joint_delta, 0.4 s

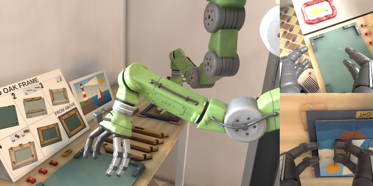R joints 81 -8 52 58 134 127 -8, 144 -620 24, -1 0 -100, 48 88 0, 32, tips 18 -25 130, 18 24 130, -18 24 130, -18 -25 130. L joints -23 -33 81 61 116 117 -72, 501 132 133, 36 31 -88, 64 -77 0, 91, tips 18 54 147, 18 -53 147, -18 -54 147, -18 54 147. Torso joints 707. Base. Camera 448 763 570, -7 -94 -34, -100 7 2

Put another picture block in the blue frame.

R499500501500499501500497t500499500r500500500 L500500500500500500500501t500499500i500500500m500500500r500500500 B500500500
